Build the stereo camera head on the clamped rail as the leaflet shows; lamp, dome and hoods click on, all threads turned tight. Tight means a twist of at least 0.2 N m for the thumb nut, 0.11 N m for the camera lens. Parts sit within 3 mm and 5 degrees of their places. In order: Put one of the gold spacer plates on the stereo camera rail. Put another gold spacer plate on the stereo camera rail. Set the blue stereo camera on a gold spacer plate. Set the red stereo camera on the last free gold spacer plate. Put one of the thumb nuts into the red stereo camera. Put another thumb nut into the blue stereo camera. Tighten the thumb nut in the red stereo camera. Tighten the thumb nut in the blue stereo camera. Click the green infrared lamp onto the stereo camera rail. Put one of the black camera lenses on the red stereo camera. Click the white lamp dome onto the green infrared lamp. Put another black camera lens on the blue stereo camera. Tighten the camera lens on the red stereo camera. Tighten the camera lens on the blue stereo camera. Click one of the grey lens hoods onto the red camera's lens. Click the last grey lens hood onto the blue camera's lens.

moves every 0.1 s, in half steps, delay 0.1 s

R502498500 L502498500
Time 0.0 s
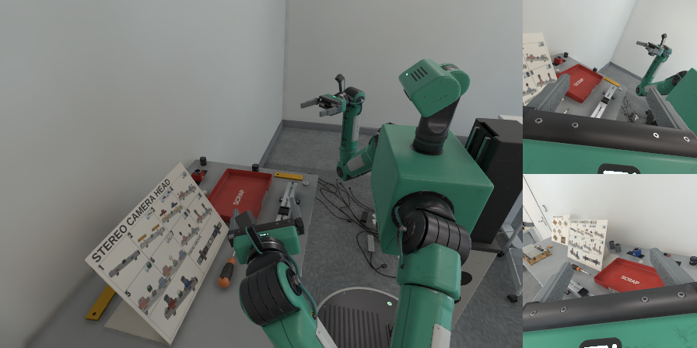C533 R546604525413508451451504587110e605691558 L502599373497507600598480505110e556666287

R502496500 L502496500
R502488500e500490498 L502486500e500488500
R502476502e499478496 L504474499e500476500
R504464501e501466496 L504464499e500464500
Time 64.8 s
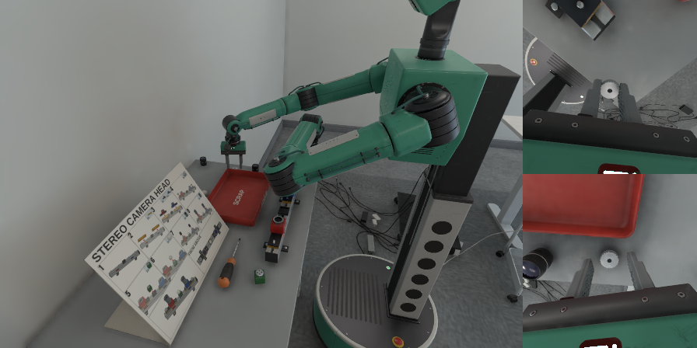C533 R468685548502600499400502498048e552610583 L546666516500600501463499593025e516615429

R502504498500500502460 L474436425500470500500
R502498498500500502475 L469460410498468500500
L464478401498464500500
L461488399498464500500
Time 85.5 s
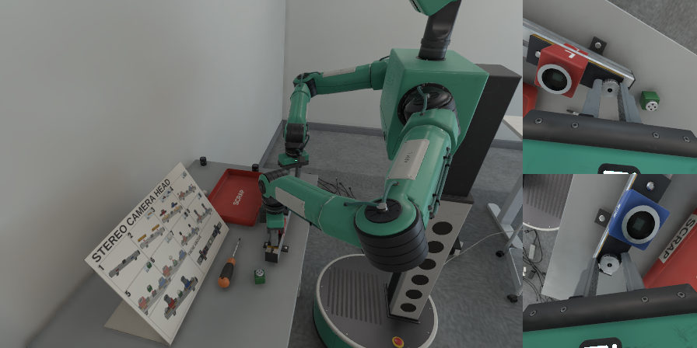C533 R530670498501600499412501453033e550598588 L509670417500600500494500400023e554588341

R500498502500388500500 L502498502500612500500
R502498502500388500500 L502496502500604500510
R502498502500390500500 L502496502500566502500
R502498502500388500500 L502498502500518502500
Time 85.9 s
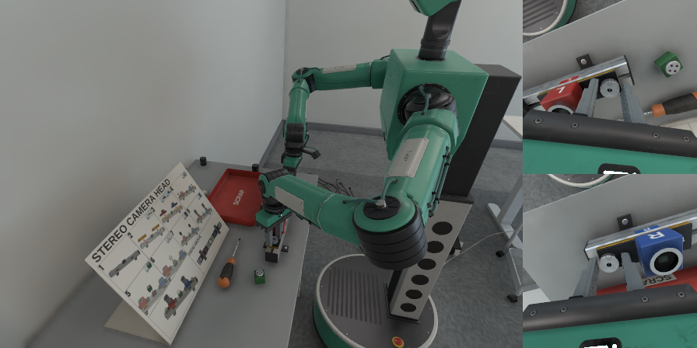C533 R530670498501600499475499403033e548592587 L509669417500600501426500433033e553586341

R502498502500390502500 L502498502500458500500
R502498502500390502500 L502498502500412500500
R502498502500390500500 L502498502500390500500e496502503
R502498502502396500467 L502498500500386500500
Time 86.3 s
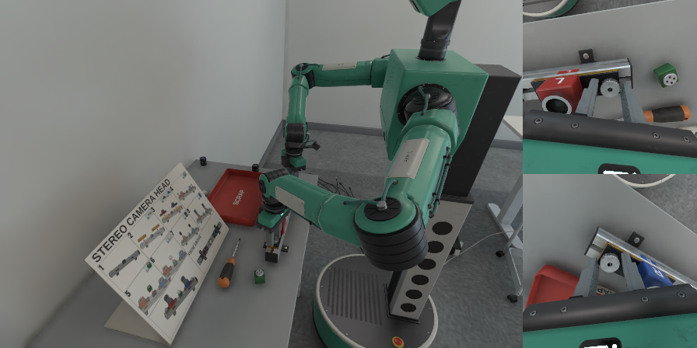C533 R530670498501600499553499415033e546587586 L509670417500600501457500410033e554587341

R502498502500434500500 L502498500500388500500
R500498502500484500500 L504498501500388500500
R500498502500542500500 L502498502500386500500
R500498502500588500500 L502498502500388500500
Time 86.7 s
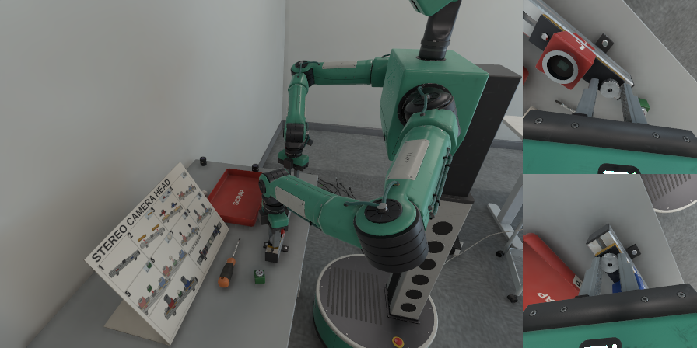C533 R531670498502600499579498438023e546584585 L509669417500600500538500407033e554588341

R502498502500608500500 L502498502500388500500e496500503
R502498502500610500500 L502498502500388502500
R502498502500610500500 L502498502500388502500
R502498500500612500500 L504498501500388500500
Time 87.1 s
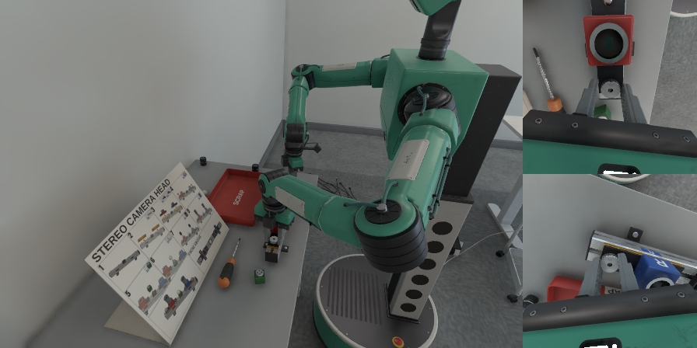C533 R530670498501600499502499400023e547590586 L509670417500600500597500476033e554589341

R502498500498612500500 L502498502502388500500
R502498500498612500500 L502498502500386502500
R502498500498612500500 L502498500500388500500e496500503
R502498500498612500500 L502498502500386500500
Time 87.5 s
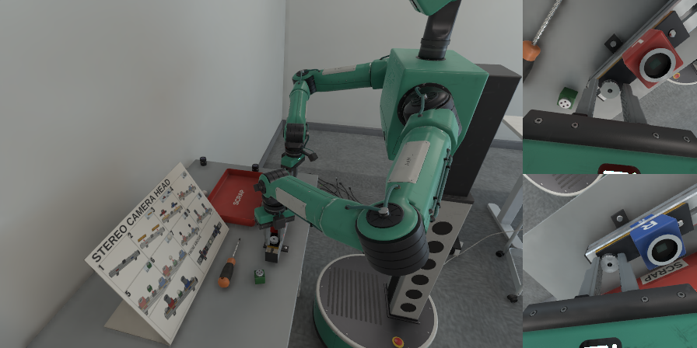C533 R530670498501600499435500424023e549594587 L509670417500600500588500547033e555590341

R502498500498610500500 L502498502500388500500
R502498500498612500500 L504498501500386500500
R502498498498612500500 L502496502500388502500
R502498498498612500500e508524499 L502498502500388500500
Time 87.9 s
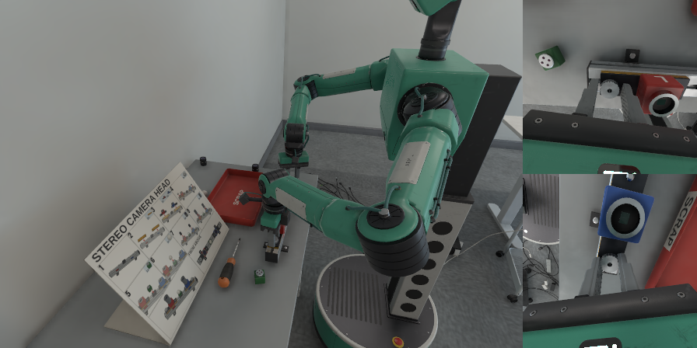C533 R531670498501600500400501507023e551602588 L509669417500600501514500599033e555591341

R502498498498610500500 L502498502500388500500
R502498498498612500500 L502500500500386500500
R502498498498612500500 L502498502500386500500e496502503
R502498498498610500500 L502498502500388500500
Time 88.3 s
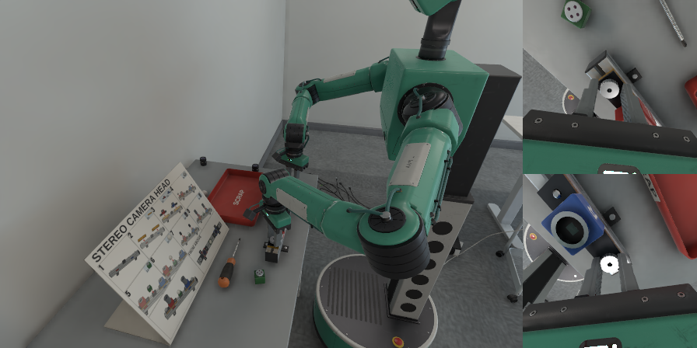C533 R531670498502600500429501571023e553606588 L509670417500600501445499583033e556592341

R502498498498612502500 L502498502500388500500
R502498498498612502500 L502498502500388500500
R502498498498612500500 L502498500500388500500
R502498498498602500500 L502498500500396500500
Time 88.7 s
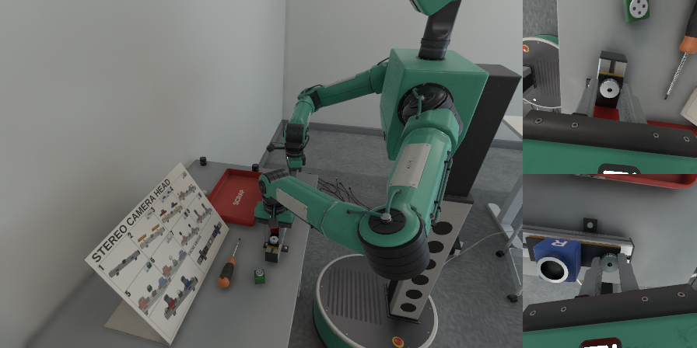C533 R531670498501600499504500600023e556614588 L509669417500600501401500516033e556592341

R502498498498566500500 L502498502500432500500
R502498498498524500500 L502498502
L502498502500496500500
hold
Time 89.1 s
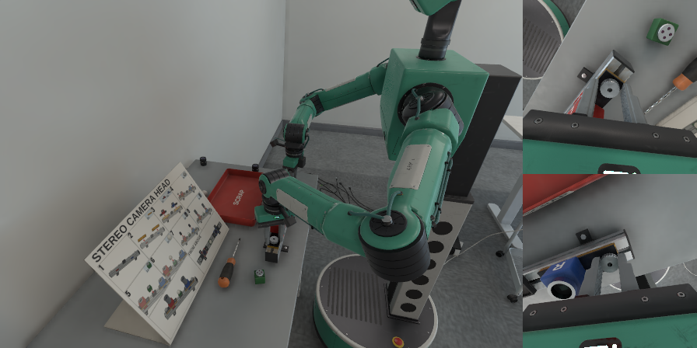C533 R531670498501600500542500591023e559619587 L509669417500600501403500476033e557593341

hold
R502498498498544500500 L502498500500502500467
R502498498498590500500 L502498500500508500500
R502498498498610500500 L502498502498546500500e492496503
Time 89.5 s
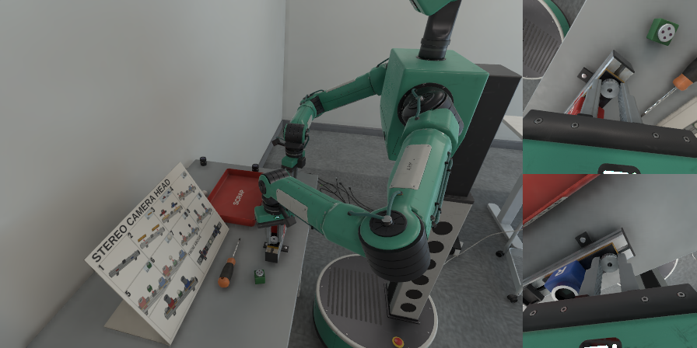C533 R530670498501600500561499579023e559621586 L509670417500600501403500476024e557594341

R502498498498612500500 L502498502498588502500
R502498498498610500500 L502498502500608500500
R504498497498602502510 L502498502500612500500
R504498497498564502500 L502498502500612500500
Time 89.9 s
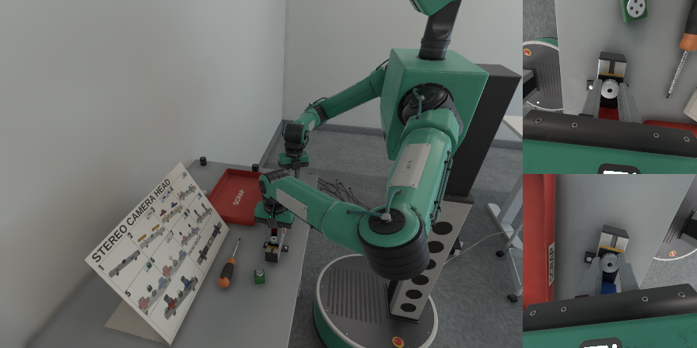C533 R530670498501600499600499510025e564630583 L509670417500600500408500538023e556592341

R504500499500518500500 L502498502500614500500
R502498502500458500500 L502498502500612500500e494492501
R500498502500412500500 L502498502500612500500
R501498504500392500500 L500498502500614500500
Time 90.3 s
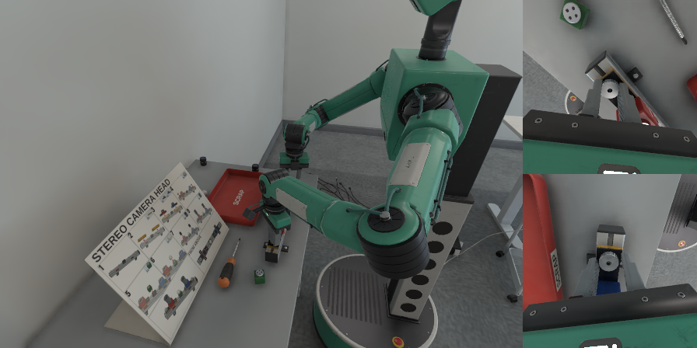C533 R531670497501600499599499512033e565632582 L509670417500600500466500594023e556591341

R502498502500388500500 L500498502500614500500
R502498502500390500500 L500498502500612500500
R502498502500388500500 L500498502500612500500
R502498502500388500500 L500498502500614500500e492492503
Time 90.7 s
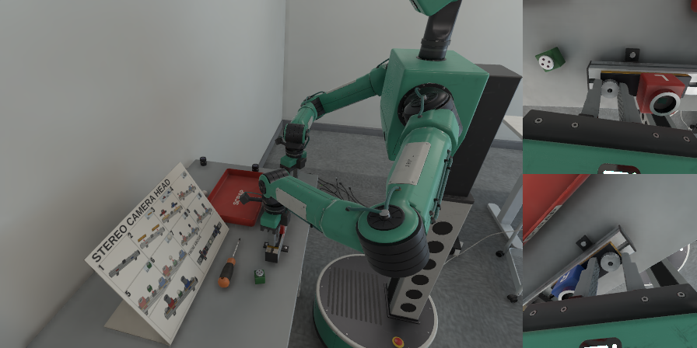C533 R530670498501600499559500581033e560623586 L509670417500600500547500588023e555591341

R502498502500388500500 L500498502500614500500
R500498502500390500500 L500498502500612500500
R500498502500388500500 L500498502500612500500
R502498502500390500500 L500498502500612500500
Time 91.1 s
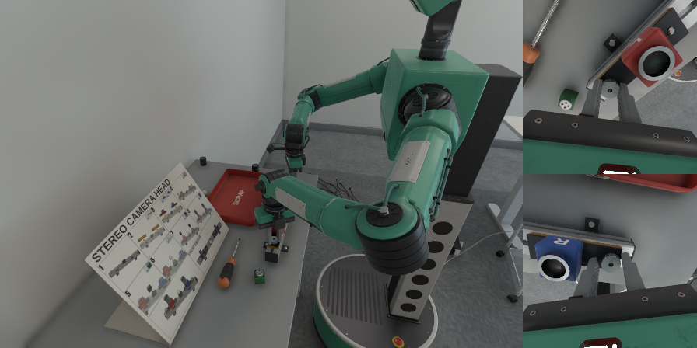C533 R530670498501600500480501598033e556614587 L509670417500600500597500525023e555589341

R502498502500388500500 L500498502500614500500
R502498502500390500500 L500498502500612500500
R502498502500390500500 L502498502500612500500e494494503
R502498502500388500500 L502498502500614500500
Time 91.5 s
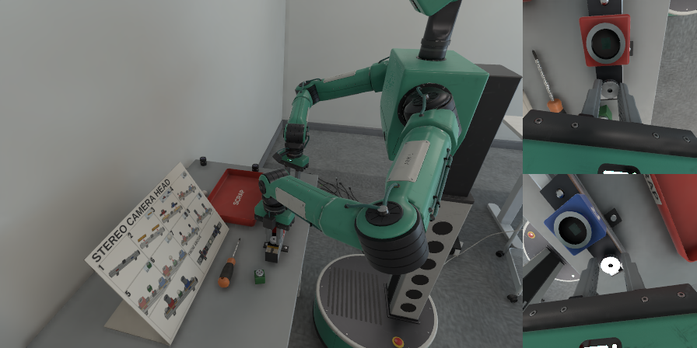C533 R530670498501600500414501552033e553606588 L509670417500600500583500444023e554589341

R502498502500390500500 L500498502500612500500
R502498502500388500500 L500496502500612500500
R500498502500388500500 L500496502500612500500
R500498502500390500500 L500496502500612500500e492492503
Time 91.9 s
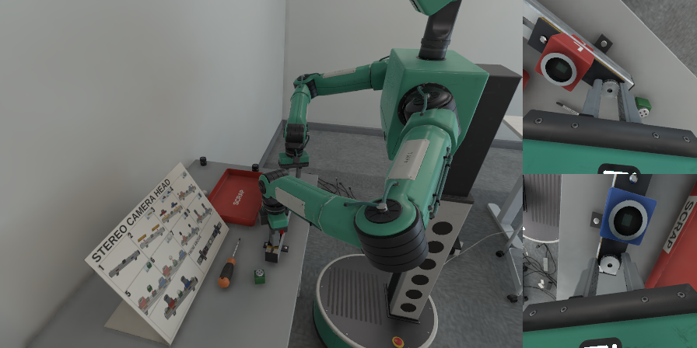C533 R531670498501600499404501472033e550599588 L509670417500600500515500401023e554588341

R502498502500388500500 L500496502500614500500
R502498502500388500500 L500496502500612500500
R502498502500390500500 L500496502500606502510
R502498502500388500500 L500496502500568502500
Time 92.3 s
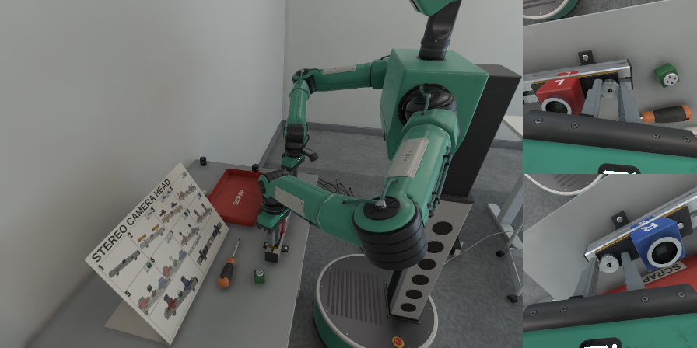C533 R530670498501600499464499407033e548592587 L509670417500600501430500428026e553587341

R502498502500388500500 L502498502500518500500
R502498502500390500500 L504498501500456500500
R502498502500390500500 L502498502500412500500
R502498502500388502500 L502498500500392500500e496500503
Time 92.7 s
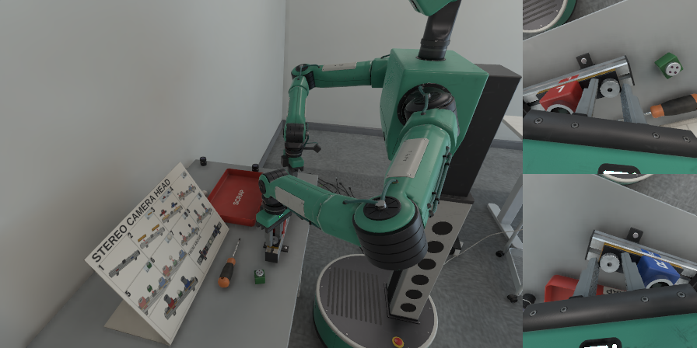C533 R531670498502600499536498407033e547588586 L509670417500600501440500420033e554587341

R502498502500398502467 L504498499500388500500
R502498502500436500500 L502498502500388500500
R502498502500484500500 L502498502500388500500
R502498502500542500500 L502498502500388500500
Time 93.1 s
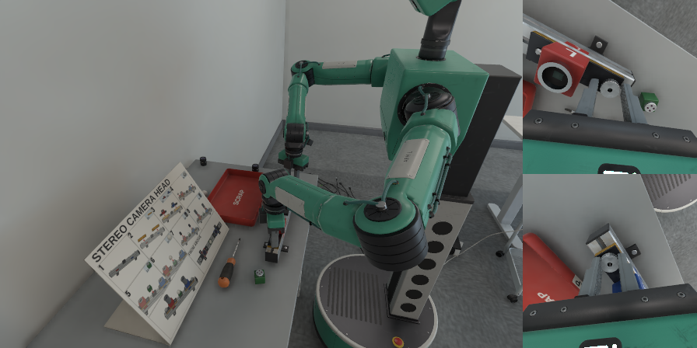C533 R531670497501600499581498442023e546584585 L509670417500600500518500402033e554587341

R502498502500586500500 L502498502500386500500
R502498502500608500500 L502498502500386500500
R502498502500610500500 L502498502500388502500e498498500
R502498502500610500500 L504498501500390502500
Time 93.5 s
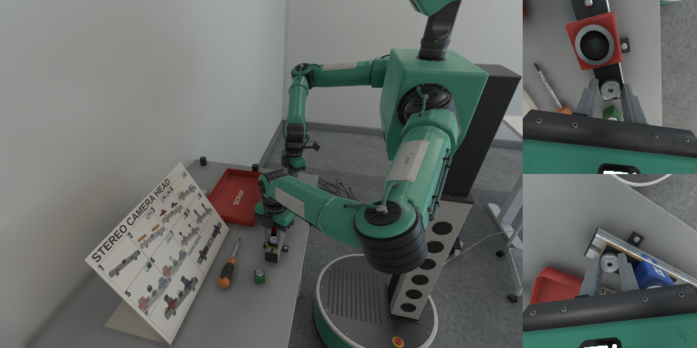C533 R530670498501600499532499405023e547587586 L508670417500600500585500448033e554589341

R502498502500612500500 L502496502500388500500
R502498500498612500500 L502498502500386500500
R502498500498610500500e507522503 L502498502500388502500
R502498500498610500500 L504498501500390502500
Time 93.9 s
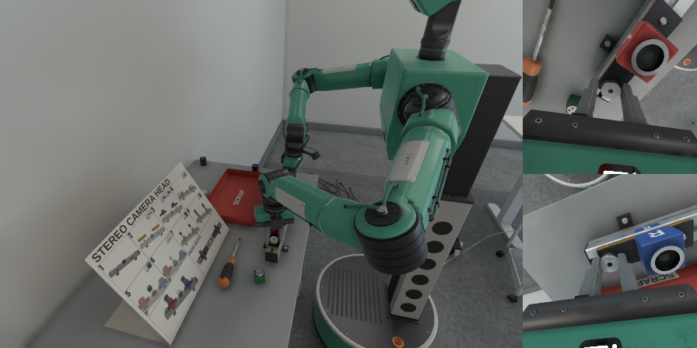C533 R530670498501600500443500418023e548593587 L509670417500600500592500538033e555589341

R502498500498610500500 L504498501502390500500
R502498500498612500500 L502498502502388500500
R502498498498612500500 L502498500500386500500
R502498498498610500500 L502498500500388500500e496502503
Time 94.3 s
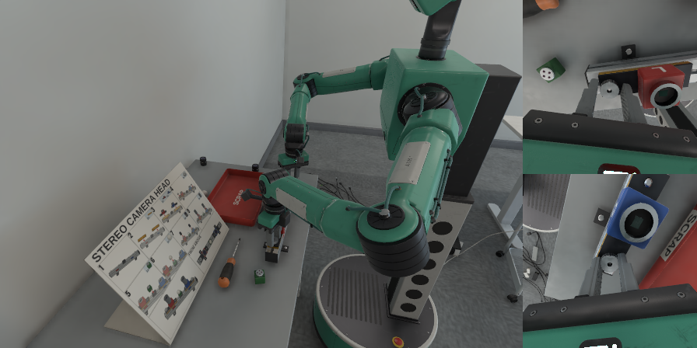C533 R530670498501600500403501475023e550598588 L509670417500600501545499589033e555590341

R502498498498612500500 L502498502500386500500
R502498498498610500500e511528502 L502498502500388500500
R502498498498612502500 L502498502500388500500
R502498498498612502500 L502498500500388500500
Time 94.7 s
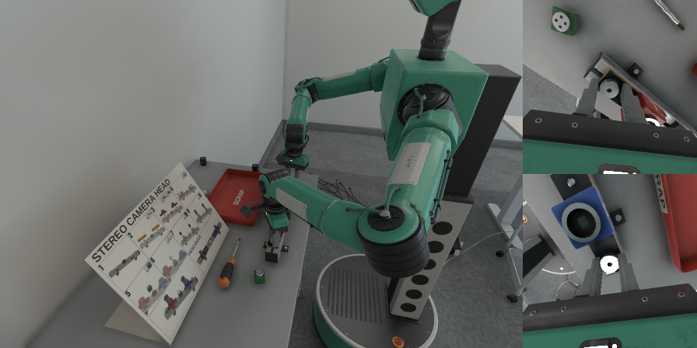C533 R531670498502600500416502554023e552605588 L509670417500600501463499593033e556591341

R502498498498612502500 L502498502500388500500
R502498498498610502500 L502498502500388500500e497506505
R502498498498612502500 L502498502500386500500
R502498498498612502500 L502498502500386500500
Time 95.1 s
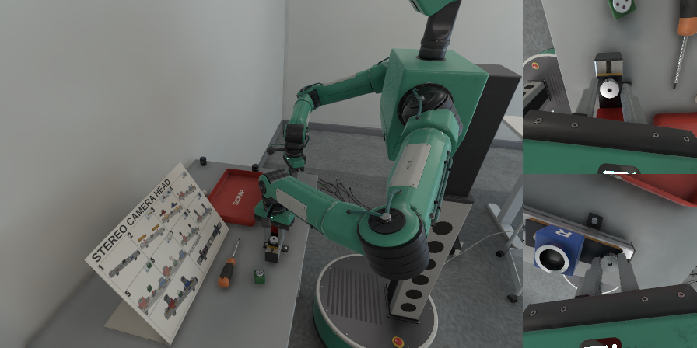C533 R531670498502600500483501599023e555612588 L509670417500600500407500535033e556592341

R502498498498604500500 L502498502500396500500
R502498498498566500500 L502498500500434500500
hold
L502498502500496500500
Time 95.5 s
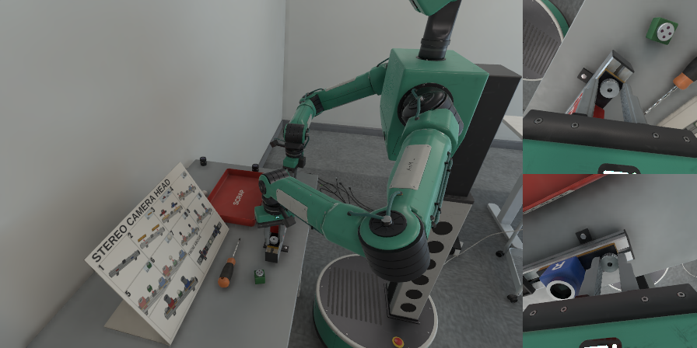C533 R531670498502600500542500591023e558619587 L509670417500600500403500476033e557594341

hold
hold
R502498498498544500500 L502498500500500500467
R502498498498590500500 L502498500500508500500
R502498498498608502500e518536489 L502498502500546500500e494494503
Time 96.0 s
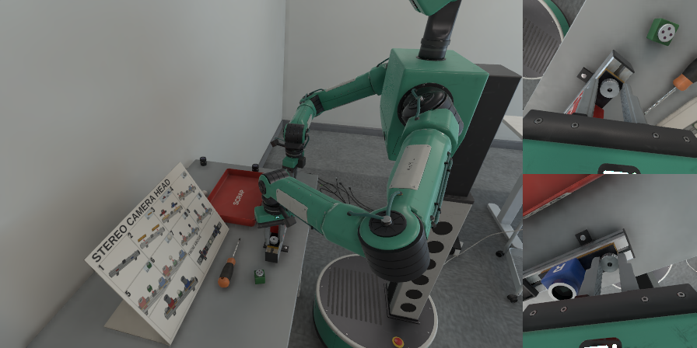C533 R531670498502600500561499579023e560623586 L509670417500600501403500476025e557594341

R502498498498612502500 L502498502498584502500
R502498498498612500500 L502498502498604502500
R502498498498604500510 L502498502500608500500
R504498497498566500500 L502498500500610500500
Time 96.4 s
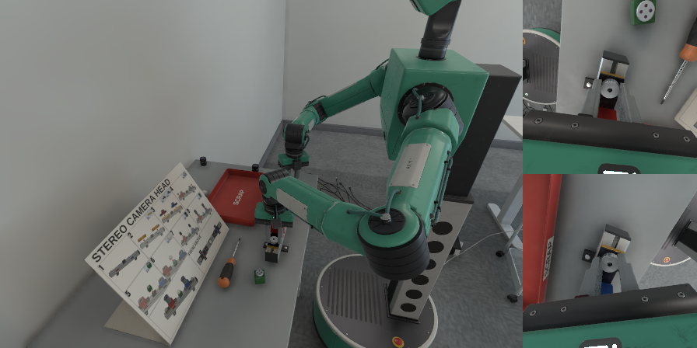C533 R530670498501600500598499520023e564629584 L509670417500600500403499526024e556593341

R504498499498516500500 L500498500500608500500
R502500502500458500500 L500498502500608500500e490490504
R502500502500412500500 L502498502500608500500
R500498502500392500500 L502498502500606500500
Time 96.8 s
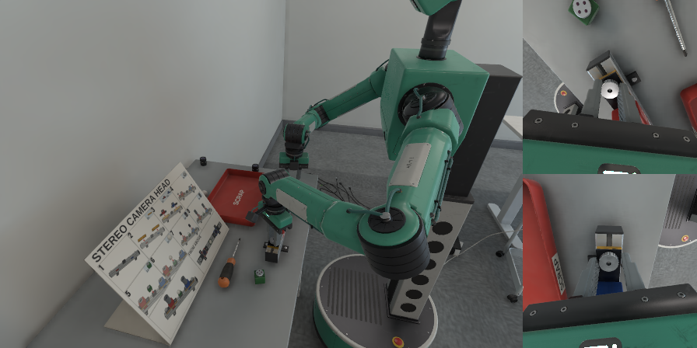C533 R531670498501600499600499504033e565631583 L509670417500600501452499588023e555591341

R500498502500390500500 L502498502500606500500
R502498502500390500500 L502498502500606500500
R502498502500388500500 L502498502500608500500
R502498502498386500500 L502498502500610502500
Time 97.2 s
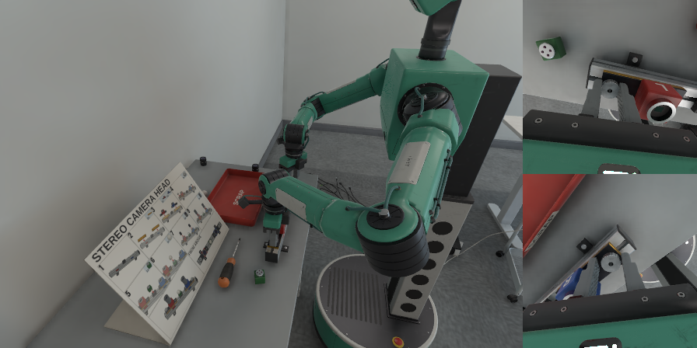C533 R530670498501600500566499575033e560622586 L509670417500600501529499596023e555590341

R502498502498388500500 L502498502500608502500
R502498502500390500500 L502498502498608500500
R502498502500388500500 L502498502498610500500
R502498502500388500500 L502498502500610500500e492492503
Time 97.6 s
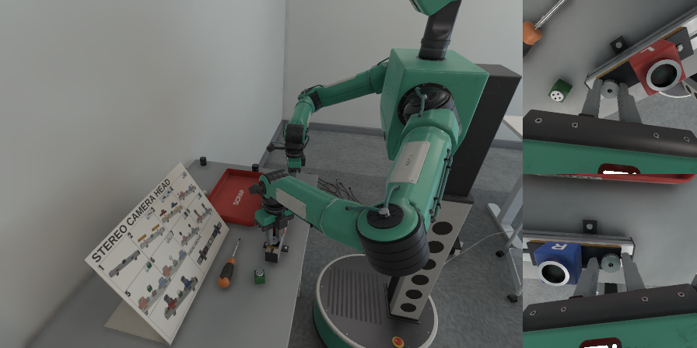C533 R530670498501600499490501599033e556613588 L509670417500600500589500546023e555590341

R502498502500388502500 L502498502500608500500
R502496502500386500500 L502498502500610500500
R502498502500388500500 L500498502500610500500
R502498502500388500500 L500498500500612500500
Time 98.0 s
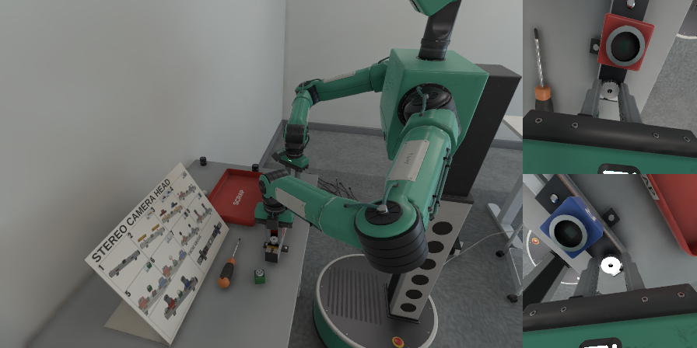C533 R530670498501600500419501559033e552606588 L509670417500600500595500470025e554589341

R502498502500390500500 L500498500500604502500
R502498502500390500500 L500498502500564502500
R500498502500388500500 L503496504498526500500
R500498502500388500500
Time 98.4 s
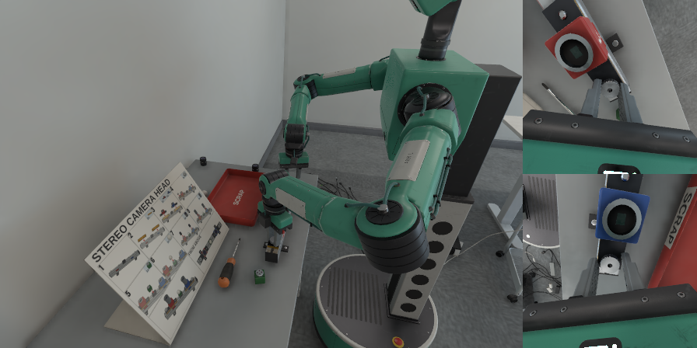C533 R531670498501600499402501481033e550599588 L509670417500600501556501417024e554588341

R502498502500388500500 L502496502500502500500
R502496502500388500500
R502498502500388500500
R502498502500388500500
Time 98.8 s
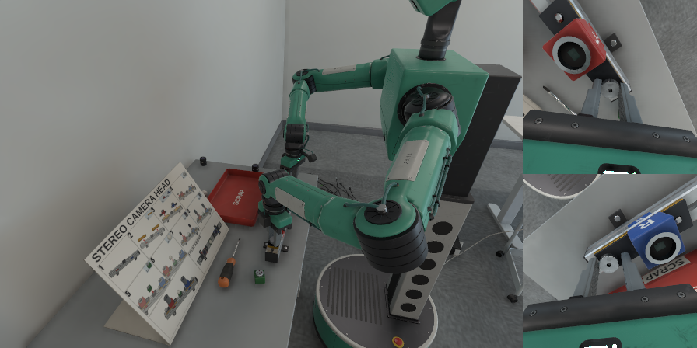C533 R530670497501600499448500415033e548593587 L509670417500600500554500416024e554588341

R502498502500390500500
R502498502500390500500
R502498502500388502500
R502498502500386502500
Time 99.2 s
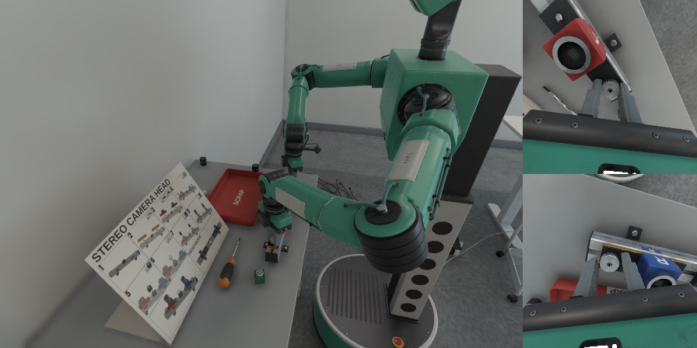C533 R530670498502600499528499404033e547588586 L509670417500600500554500416024e554588341

R502498502500396500467
R502498502500436500500
hold
hold
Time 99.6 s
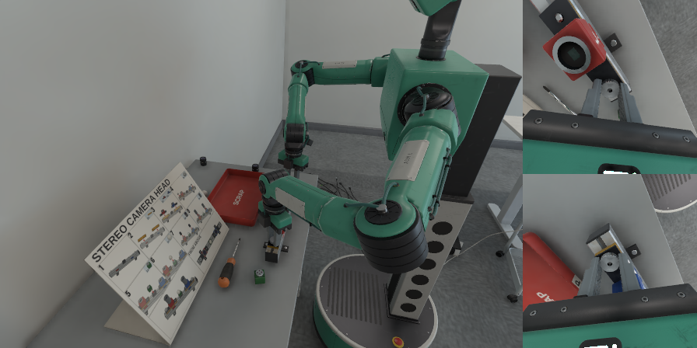C533 R531670497501600499583498444024e546584585 L509670417500600500554500416024e554588341

R503498504500508500500
R502498502500542500500
R502498502500580500500
R502498502500600500500
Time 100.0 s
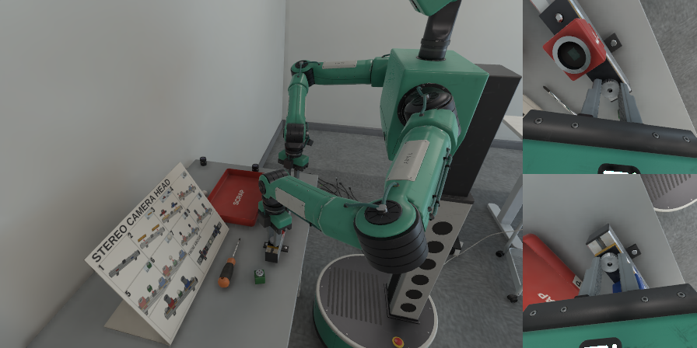C533 R531670498501600499576498435023e546584585 L509670417500600500554500416024e554588341

R502498502500604500500
R502498502500604500500
R502500502500604500500e504518501
R502500500498604500500
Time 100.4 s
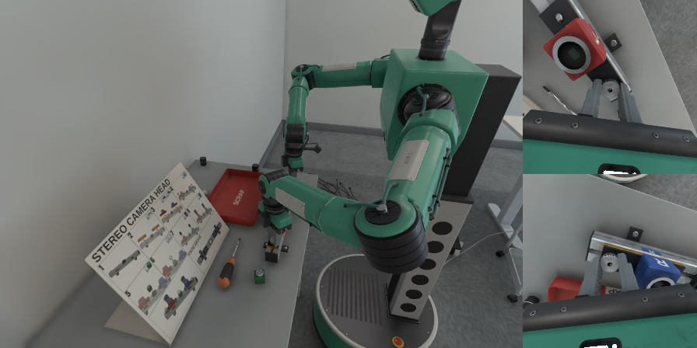C533 R530670498501600499501499400023e547590586 L509670417500600500554500416024e554588341

R502500500498602500500
R502500500498604500500
R502500500498604500500
R502500500498602500500
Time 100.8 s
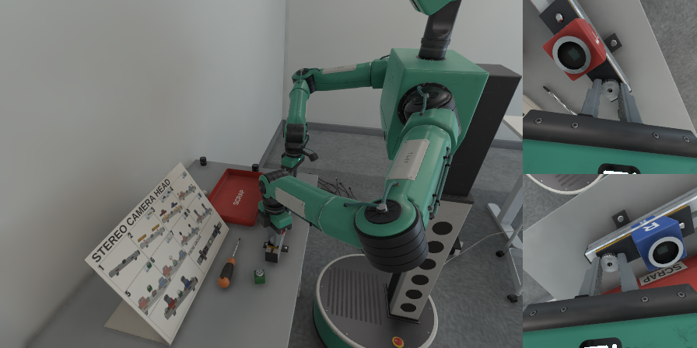C533 R530670498501600500439500421023e548593587 L509670417500600500554500416024e554588341

R502500500498604500500
R502500500498604500500
R502500498498604500500e509526503
R502500498498604500500
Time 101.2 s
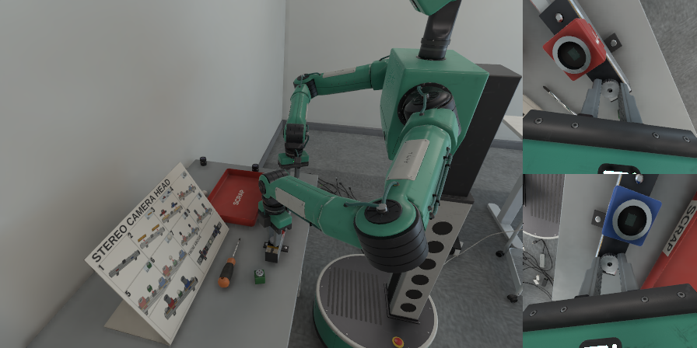C533 R531670498502600500401501485023e550599588 L509670417500600500554500416024e554588341

R502500498498604500500
R502500498498604502500
R502500498498604502500
R502500498498604500500
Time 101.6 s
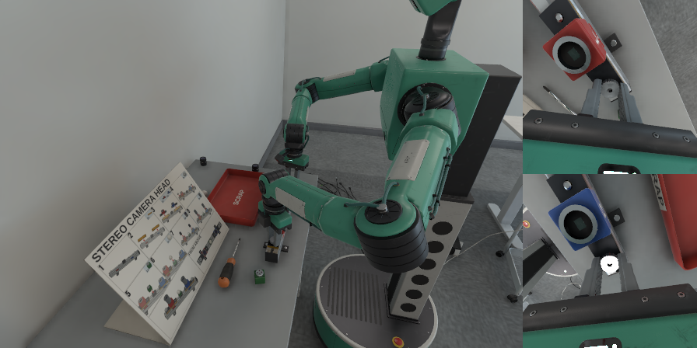C533 R531670498501600500419501558023e553605588 L509670417500600500554500416024e554588341

R502500498498606500500
R502500500498608500500e514532498
R504500499500600500500
R504500499500564500500
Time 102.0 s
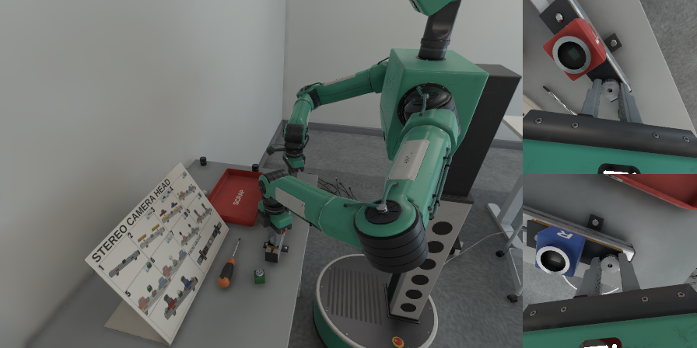C533 R530670498501600499481501598025e555612588 L509670417500600500554500416024e554588341

R506500499498526500500
hold
hold
R504500497500540498500 L502498502500538500500
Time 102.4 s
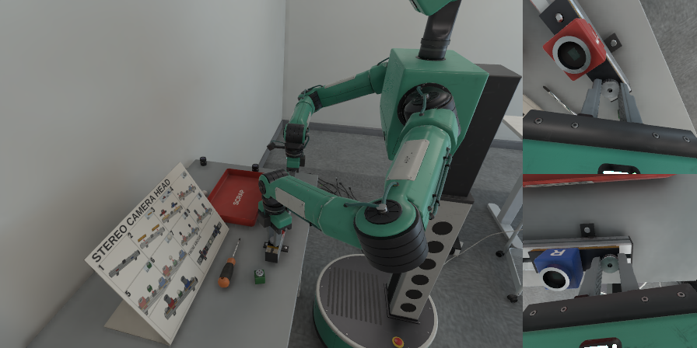C533 R530670498501600499511501599023e557615588 L509670417500600500554500416024e554588341

R504500497500574498500 L502498502500568500500
R504500497498560500500 L502498502500554500500
hold
hold
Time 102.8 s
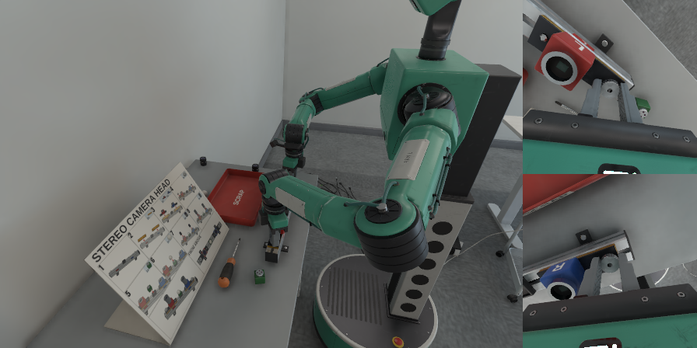C533 R530670498501600500544500590025e558618587 L509670417500600500525500403025e554588341

hold
L502498502500538500500e492492503
L502498502500568500500
L500498502500552500500
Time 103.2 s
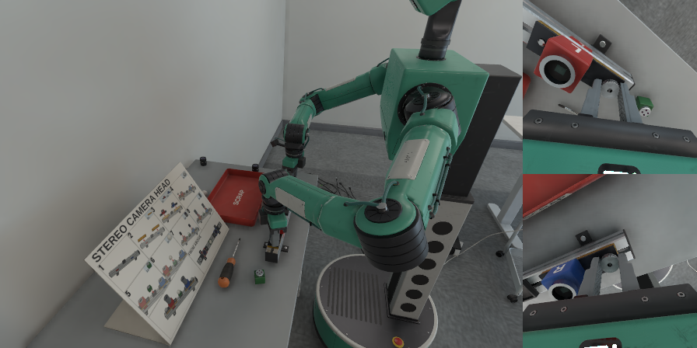C533 R530670498501600499546500589024e558619587 L509670417500600500513500401024e554587341

hold
hold
hold
R502500498500538500500 L502498502500504502517
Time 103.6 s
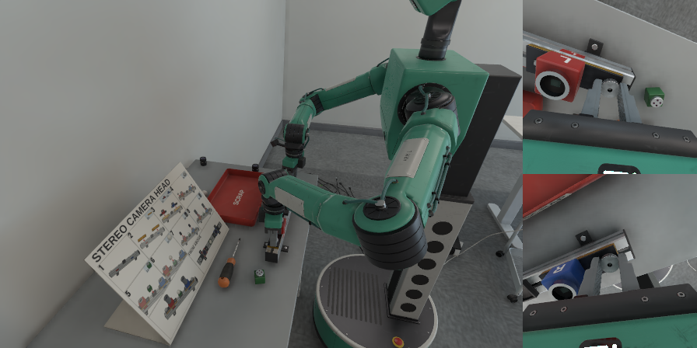C533 R530670498501600499546500589024e558619587 L509670417500600500492500400023e553587341

R504500497498568500500 L502498502500496502500
R504500497498554500500 L502498502500458500500
L504496501500414500500
L502498502500392500500
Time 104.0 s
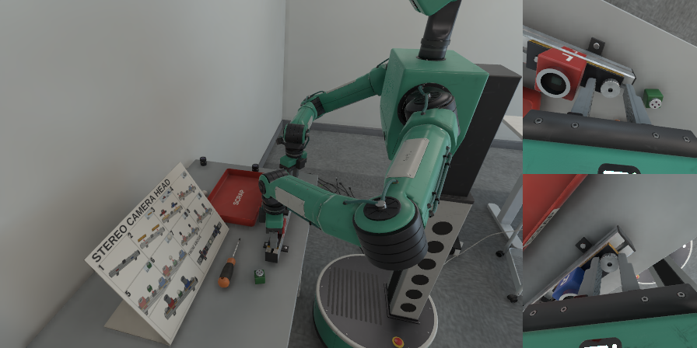C533 R531670498501600499573499568024e560623586 L509670417500600500513500401040e554588341

L502498500500390500500
L502498500500388500500
L502498502500388502500e498498500
L502498502500390502500
